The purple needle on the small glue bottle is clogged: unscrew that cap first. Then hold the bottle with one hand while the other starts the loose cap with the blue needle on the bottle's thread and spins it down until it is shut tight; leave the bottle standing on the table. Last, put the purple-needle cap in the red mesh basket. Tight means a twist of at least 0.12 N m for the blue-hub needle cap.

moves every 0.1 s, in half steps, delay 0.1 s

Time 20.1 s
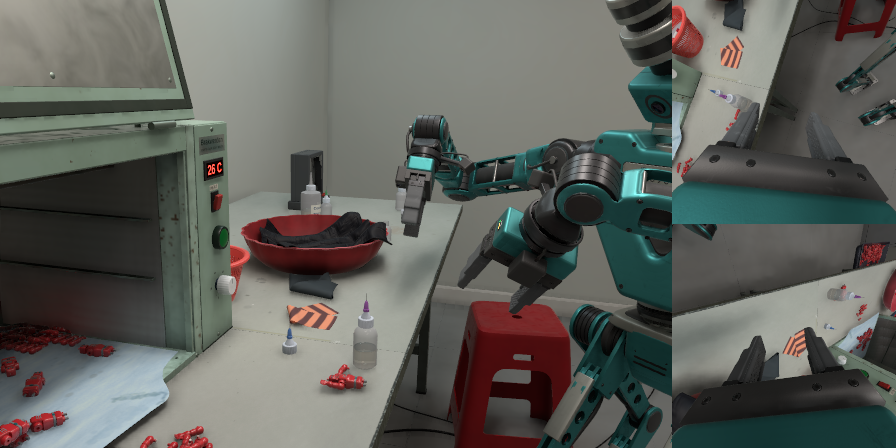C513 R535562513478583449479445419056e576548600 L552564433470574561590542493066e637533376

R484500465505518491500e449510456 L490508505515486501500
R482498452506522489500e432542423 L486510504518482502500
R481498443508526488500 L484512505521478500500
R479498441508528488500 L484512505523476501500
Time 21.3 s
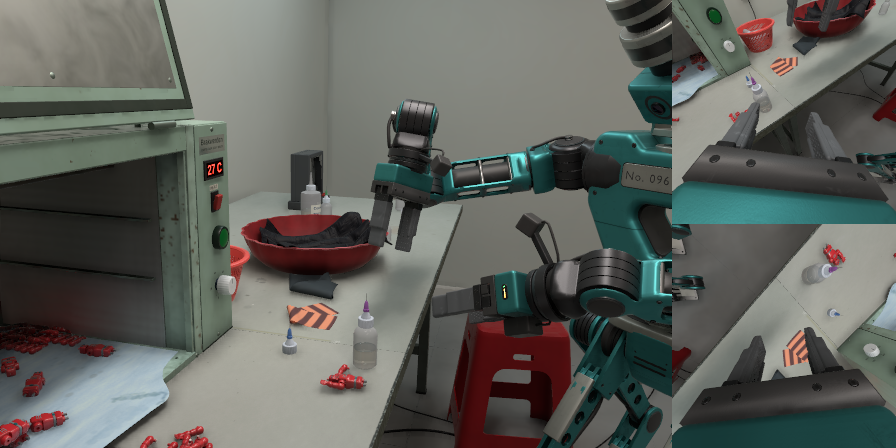C513 R522561476482596480422473443056e546543550 L541572436434539565575531558066e646549374

R480498439508530488500e490452427 L480514502525474500500
R480498439508528488500e496450429 L482516503523474499500
R482498439506528487500e501458420 L482512503523474501500
R480498439506530487500e509468413 L483512501525476502500e496494501
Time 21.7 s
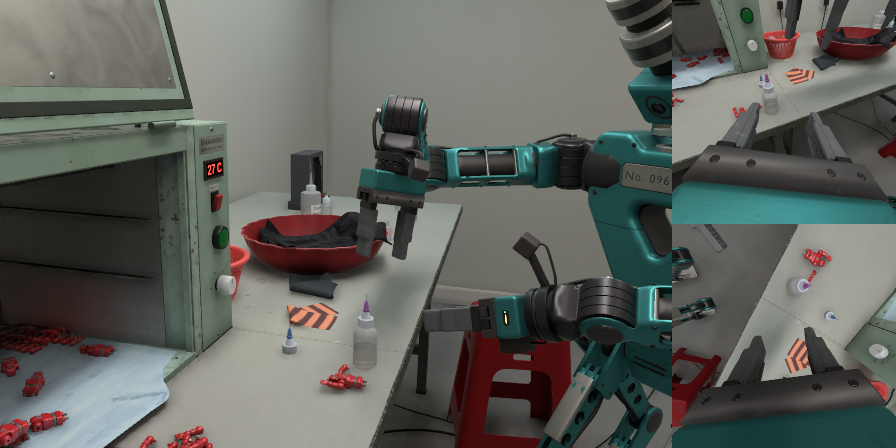C513 R517560462488599490409485461056e545533533 L537575436422527556562518577066e646550374

R480498437509528486500 L483512501525476502500
R483498442508526488500 L483514501521478500500
R485500449506524489500 L484510499516480501500
R488504460504520493500 L483512501515484501500
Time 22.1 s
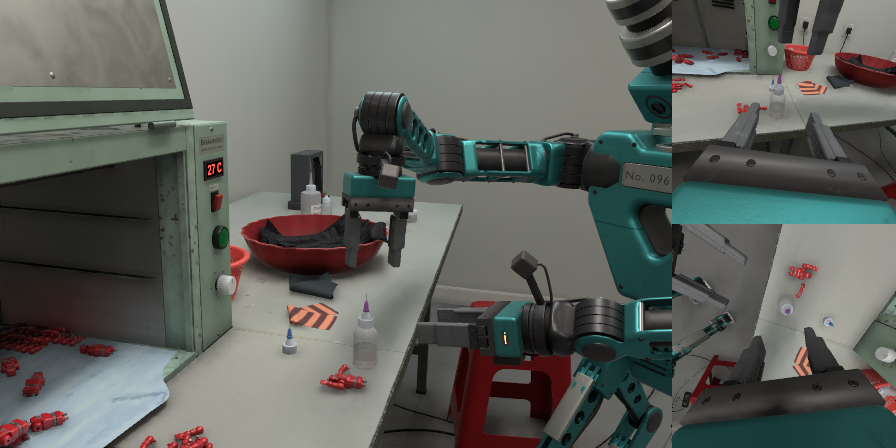C513 R514560449497600498402497480056e550526512 L533577436413518546548505588066e640543375

R490506472504514495500 L485510501510490501500
R494508486501508496500 L486508506506494500500
R497508495 L487506506
R498508499500500500500 L489506507
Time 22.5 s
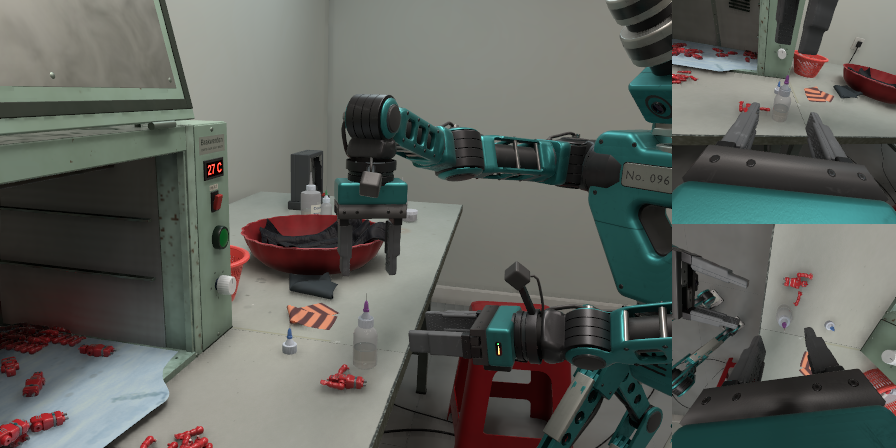C513 R512561445500600500401500488056e554524503 L530579437411516542543500590066e637544378

R500508500 L493504502
L495502503
R499502502
hold
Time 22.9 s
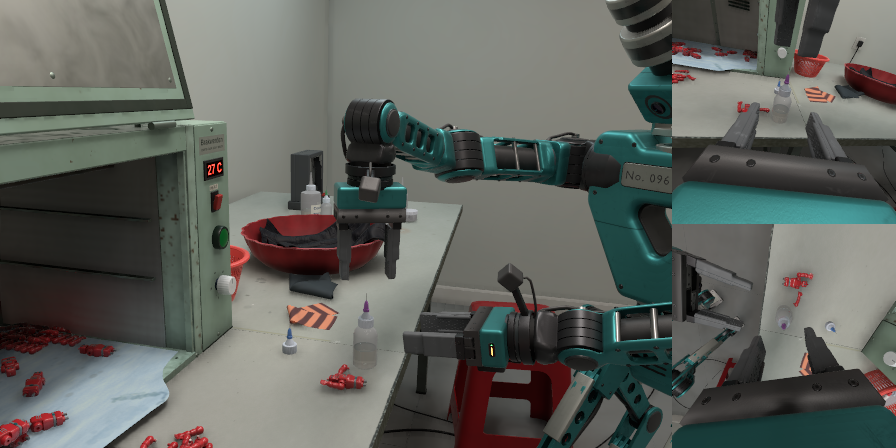C513 R512562446500600500401500488056e554525504 L529580438411516542543500590066e636545378

L500500500
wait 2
R500506500500504500482 L495504503500498500490
R500514500500508500500 L487510506499498497500
R500526500500512500500 L475518511497500495500
